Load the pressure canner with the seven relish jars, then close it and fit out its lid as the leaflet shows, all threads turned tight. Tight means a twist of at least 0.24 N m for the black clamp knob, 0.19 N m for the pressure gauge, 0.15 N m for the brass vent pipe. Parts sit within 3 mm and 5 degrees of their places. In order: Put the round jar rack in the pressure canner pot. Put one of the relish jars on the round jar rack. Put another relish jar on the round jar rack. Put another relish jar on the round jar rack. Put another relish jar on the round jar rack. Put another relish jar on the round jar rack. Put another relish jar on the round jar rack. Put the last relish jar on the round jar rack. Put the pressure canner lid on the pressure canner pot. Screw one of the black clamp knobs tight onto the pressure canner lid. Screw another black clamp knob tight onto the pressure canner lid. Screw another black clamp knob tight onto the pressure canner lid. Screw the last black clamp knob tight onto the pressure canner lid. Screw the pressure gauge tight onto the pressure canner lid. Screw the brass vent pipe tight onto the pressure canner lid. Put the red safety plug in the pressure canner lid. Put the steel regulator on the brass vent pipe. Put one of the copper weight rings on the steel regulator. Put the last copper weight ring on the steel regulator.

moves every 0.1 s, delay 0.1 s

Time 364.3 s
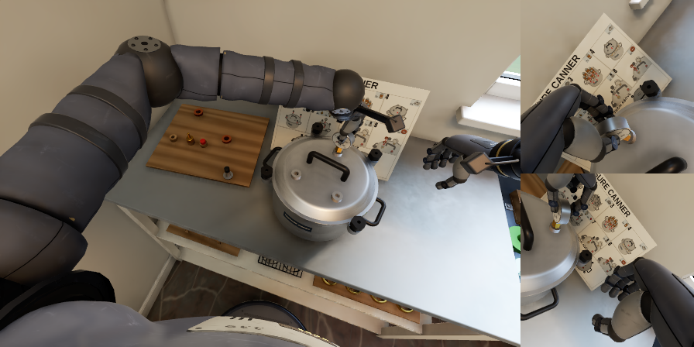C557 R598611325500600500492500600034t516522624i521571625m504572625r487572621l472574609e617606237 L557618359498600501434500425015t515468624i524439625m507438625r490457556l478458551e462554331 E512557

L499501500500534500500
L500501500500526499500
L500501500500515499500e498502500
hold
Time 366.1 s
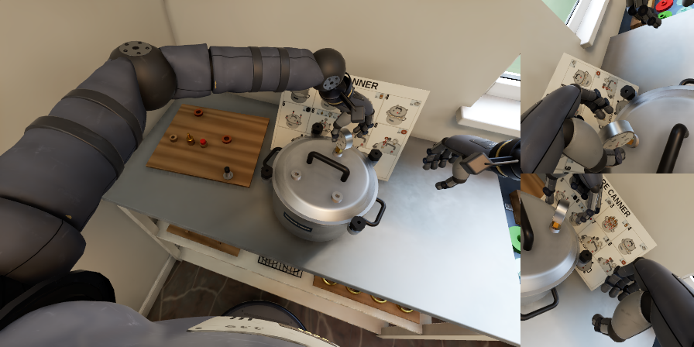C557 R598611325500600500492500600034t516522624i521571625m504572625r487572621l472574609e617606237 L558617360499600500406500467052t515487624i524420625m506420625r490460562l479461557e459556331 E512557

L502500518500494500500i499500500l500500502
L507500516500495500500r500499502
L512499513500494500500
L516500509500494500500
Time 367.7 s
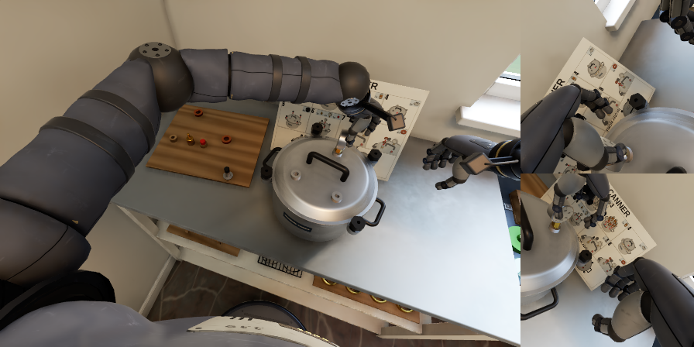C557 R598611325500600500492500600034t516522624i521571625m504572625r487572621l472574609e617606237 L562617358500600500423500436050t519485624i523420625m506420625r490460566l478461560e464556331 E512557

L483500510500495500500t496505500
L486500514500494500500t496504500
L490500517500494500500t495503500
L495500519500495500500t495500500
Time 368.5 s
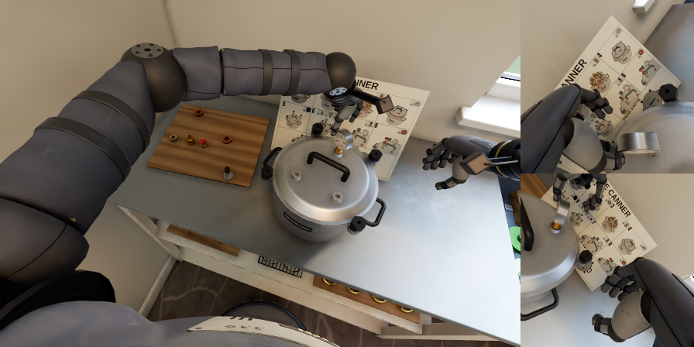C557 R598611325500600500492500600034t516522624i521571625m504572625r487572621l472574609e617606237 L558617370500600500434500425057t512492624i523420625m506420625r490460566l478461560e463556331 E512557

L517500503500494500500t501494500
L517500498500495500500t503494501
L515500492501495500500t504494501e515507495
L512500487501494500500t505496501e509513495
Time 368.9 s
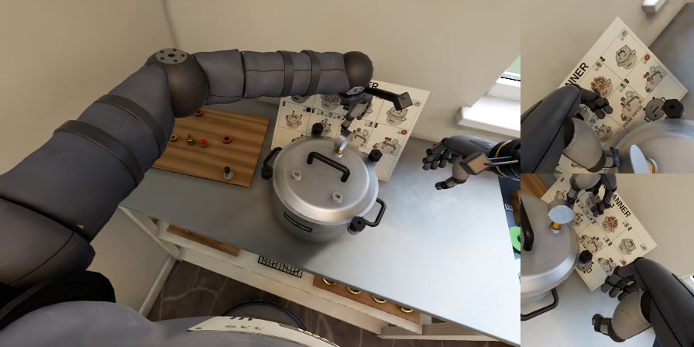C557 R598611325500600500492500600034t516522624i521571625m504572625r487572621l472574609e617606237 L565617370500600500441500419051t511486624i523420625m506420625r490460566l478461560e473558328 E512557

L508500483500494500500t506498500e505513496
L503501482500494500500t506501500
L496501481500494500500t505504500
L490501483500494500500t503506500
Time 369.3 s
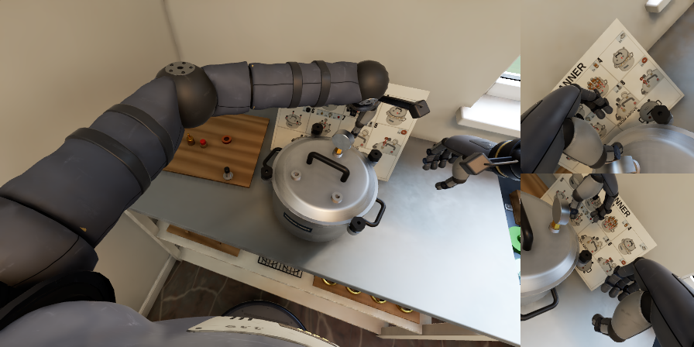C557 R598612325500600500492500600034t516522624i521571625m504572625r487572621l472574609e617606236 L566618364500600500448500414045t517480624i523420625m506420625r490460566l478461560e473561327 E512557

L485501488500494500500t501507500
L481500493500494500500t499507500
L480500498500494500500t497507500
L480500504500495500500t496506500
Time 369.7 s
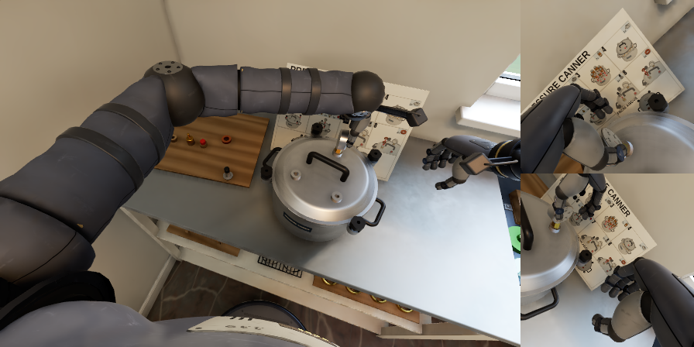C557 R598611325500600500492500600034t516522624i521571625m504572625r487572621l472574609e617606237 L559618360500600500456500410051t519486624i523420625m506420625r490460566l478461560e468562329 E512557

L483500509500495500500t495504500
L485500513500494500500t495501500
L490500516500494500500t495499500
L495500518500495500500t495497500
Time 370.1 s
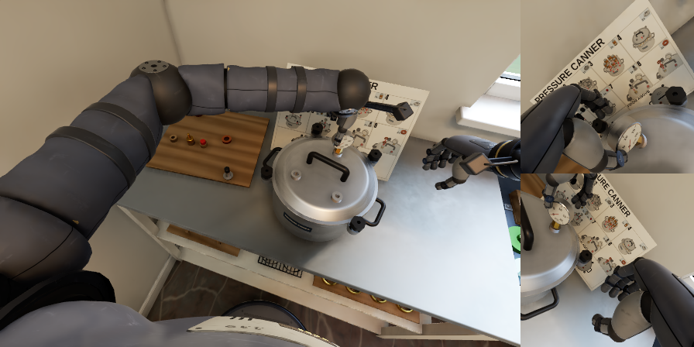C557 R598611325500600500492500600034t516522624i521571625m504572625r487572621l472574609e617606237 L554618364500600500463500407056t517491624i523420625m506420625r490460566l478461560e464562330 E512557

L501500518500495500500t496496500
L507500517500495500500t498495500
L512500513500494500500t499494500
L515500508500494500500t501494500e524495495
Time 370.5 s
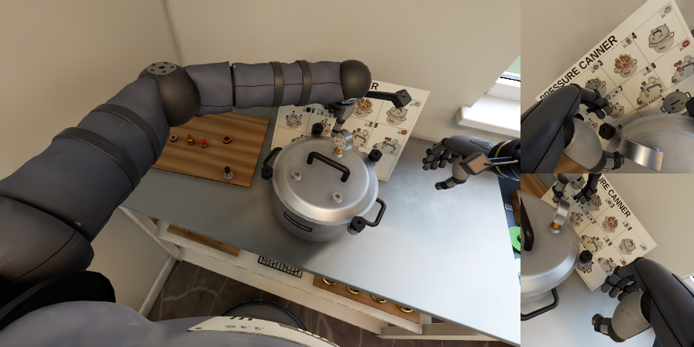C557 R598611325500600500492500600034t516522624i521571625m504572625r487572621l472574609e617606237 L555618371500600500470500404056t511491624i523420625m506420625r490460566l478461560e468562329 E512557

L516500502500494500500t503494500e523496494
L516499498501494500500t504495500
L515500492501494500500t505497500
L512500486500495500500t506499500
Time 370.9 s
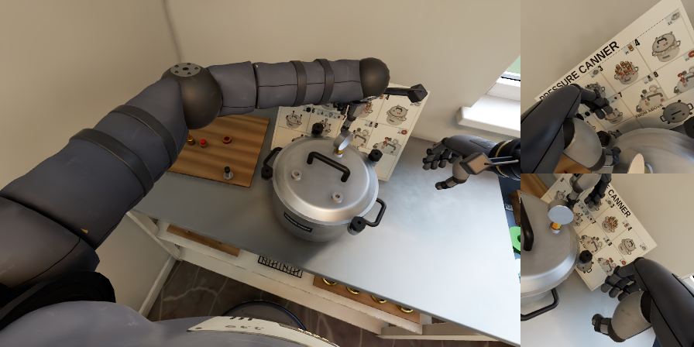C557 R598611325500600500492500600034t516522624i521571625m504572625r487572621l472574609e617606236 L562617372500600500480500402047t511482624i523420625m506420625r490460566l478461560e478561326 E512557

L508501482500495500500t506502500
L503501480500494500500t505505500
L496501481500494500500t503507500
L489500483500494500500t501508500
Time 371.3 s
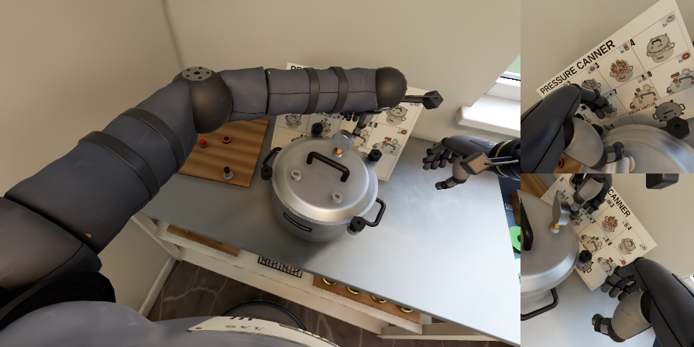C557 R598611325500600500492500600034t516522624i521571625m504572625r487572621l472574609e617606236 L563618366500600500487500401046t518481624i523420625m506420625r490460566l478461560e480562325 E512557

L484500487500494500500t498507501
L482500491500494500500t497506501
L480501498500494500500t496505500
L480501503500495500500t495502500e486498505
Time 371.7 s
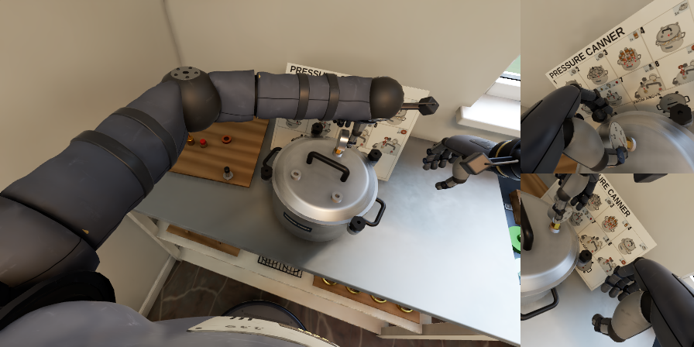C557 R598611325500600500492500600034t516522624i521571625m504572625r487572621l472574609e617606237 L556618361501600501497501400054t519489625i523420625m506420625r490460566l478461560e474563327 E512557

L482500508500495501500e489496504
L487499509500495501500t495498500
L503499497t496497500
L517499485500499500500t497495500
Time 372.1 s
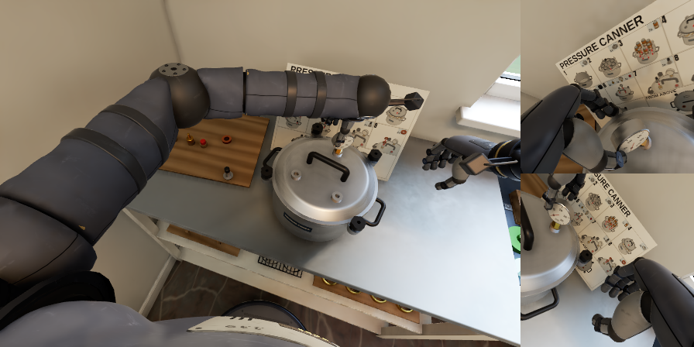C557 R598611325500600500492500600034t516522624i521571625m504572625r487572621l472574609e617606237 L551618363500600501504501400056t515491624i523420625m506420625r490460566l478461560e472562328 E512557

L517499484t499496500
Lt501498500
L501500499t502499500
hold
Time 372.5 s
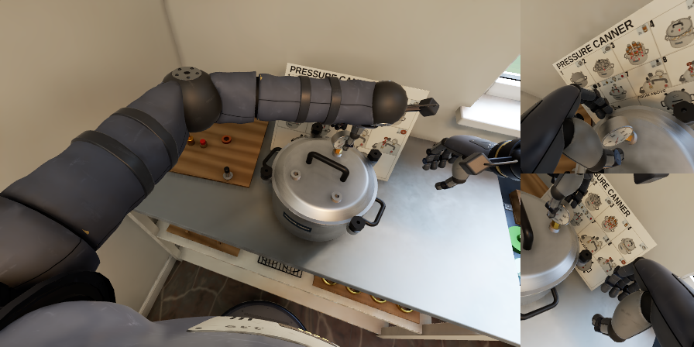C557 R598611325500600500492500600034t516522624i521571625m504572625r487572621l472574609e617606237 L556618359500600501504501400052t514487624i523420625m506420625r490460566l478461560e476563326 E511557

Lt501496500i500504500m500504500
Lt500495500i500505500m500505500
Lt500495500m500505500
Lt500496500i500504500m500505500
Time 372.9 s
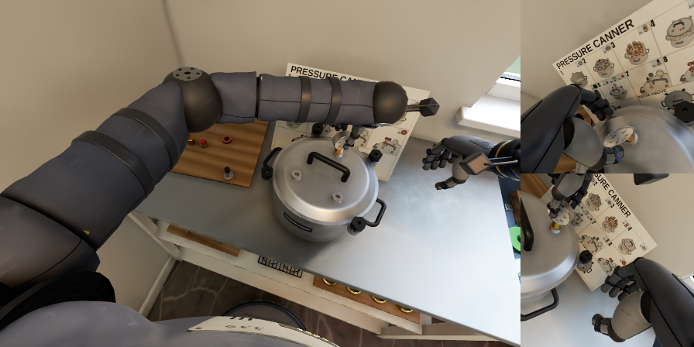C557 R598611325500600500492500600034t516522624i521571625m504572625r487572621l472574609e617606236 L556618359500600501504501400043t515482625i523424625m506424625r490460566l478461560e476563326 E512557

Lt500496500i500504500m500505500
Lt500496500i500504500m500505500
Lt500496500i500504500m500505500
Lt500495500i500504500m500505500
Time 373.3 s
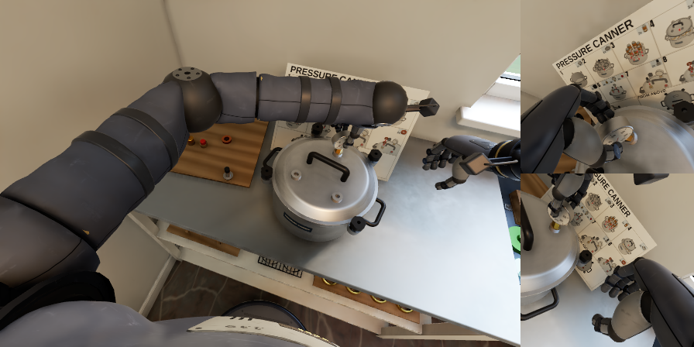C557 R598611325500600500492500600034t516522624i521571625m504572625r487572621l472574609e617606236 L556618359500600501504501400034t515479625i523428625m506430625r490460566l478461560e477563326 E512557

Lt500495500i500504500m500505500
Lt500495500i500504500m500505500
Lt500495500i500504500m500505500
Lt500495500i500504500m500505500
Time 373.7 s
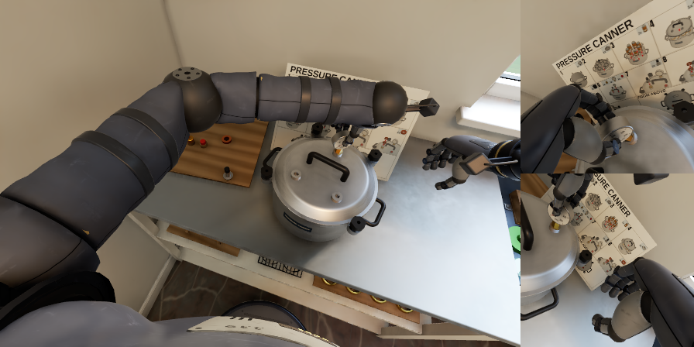C557 R598611325500600500492500600034t516522624i521571625m504572625r487572621l472574609e617606237 L556618359500600501504501400021t515472625i523434625m506437625r490460566l478461560e476563326 E512557

Lt500495500i500504500m500505500
Lt500500499i500504500m500501500
Lt500500499i500502500m500500499
Lt501482495i499507498m500509496r500500499l501500499
Lt504466486i498514494m499516492r500500497l501500497
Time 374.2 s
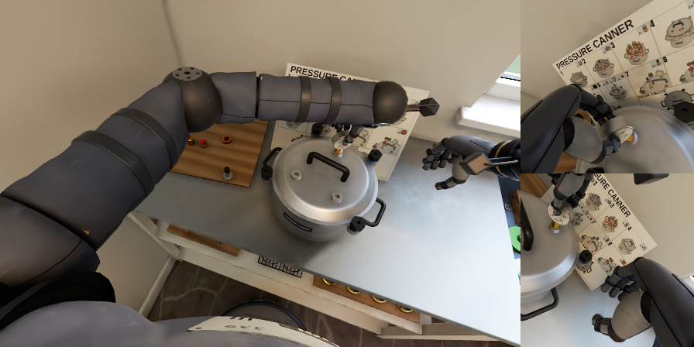C557 R598611325500600500492500600034t516522624i521571625m504572625r487572621l472574609e617606236 L556618359500600501504501400016t515470624i523438625m506439625r490460565l478461559e476563326 E512557

Lt506456477i497520491m498521489
Lt505458478i497520491r500500497l501500497
L500502500m497521489r500500497l501500498
L500505500500501500500i497519492l500500498
